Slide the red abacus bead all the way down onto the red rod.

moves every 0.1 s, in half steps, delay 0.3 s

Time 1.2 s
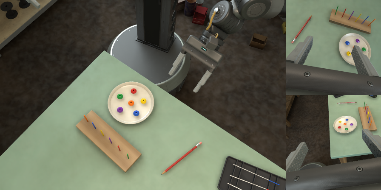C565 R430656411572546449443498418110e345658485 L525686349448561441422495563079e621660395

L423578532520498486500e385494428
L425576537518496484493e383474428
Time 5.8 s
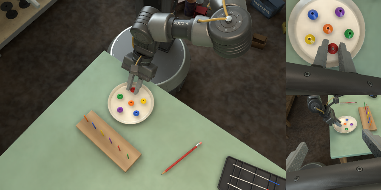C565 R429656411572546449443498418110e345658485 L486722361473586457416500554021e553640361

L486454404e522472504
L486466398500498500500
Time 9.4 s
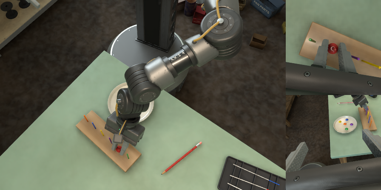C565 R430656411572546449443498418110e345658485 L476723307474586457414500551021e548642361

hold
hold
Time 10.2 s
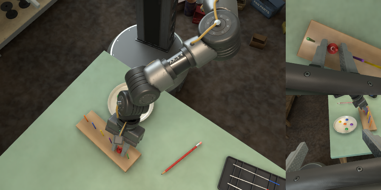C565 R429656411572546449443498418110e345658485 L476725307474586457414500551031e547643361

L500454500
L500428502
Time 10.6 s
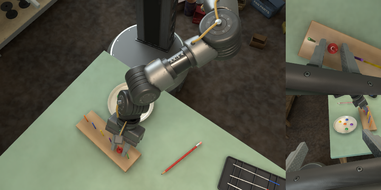C565 R429656411572546449443498418110e345658485 L476723307474586457414500551030e548642361

L512404520500500500511
L521426530
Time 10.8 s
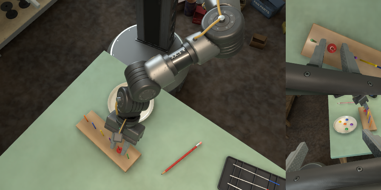C565 R430656411572546449443498418110e345658485 L476717307474586457414500551030e548638361

L523452532500500498503
L517470526
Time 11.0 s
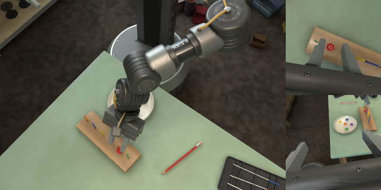C565 R429656411572546449443498418110e345658485 L477706308474586456414500552033e550632361

L508484516
hold
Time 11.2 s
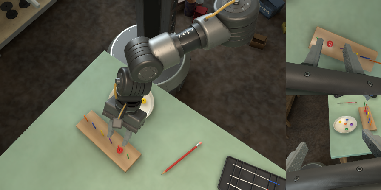C565 R429656412572546449443498418110e345658485 L478698311473586456414500552041e553627362

hold
hold
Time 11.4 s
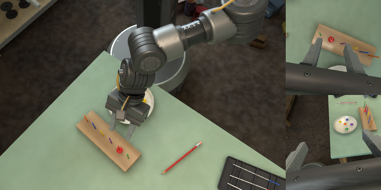C565 R430656411572546449443498418110e345658485 L481695314474586456414500552044e556625362

hold
hold
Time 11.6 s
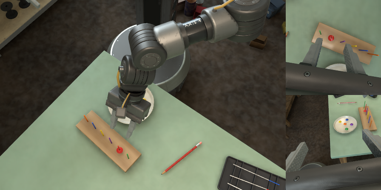C565 R429656411572546449443498418110e345658485 L481694314474586456414501552044e556624362

hold
hold
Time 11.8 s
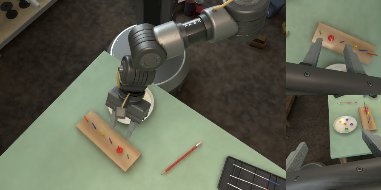C565 R429656411572546449443498418110e345658485 L481694314474586456414501552044e556624362

hold
hold
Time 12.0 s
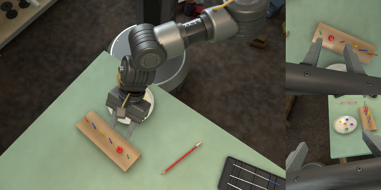C565 R430656411572546449443498418110e345658485 L481694314474586456414501552044e556624362

hold
hold
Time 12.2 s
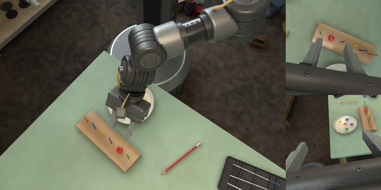C565 R429656411572546449443498418110e345658485 L481694314474586456414501552044e556624362

hold
hold
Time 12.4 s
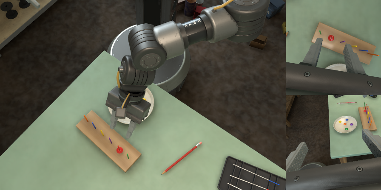C565 R429656411572546449443498418110e345658485 L481694314474586456414501552044e556624362

done
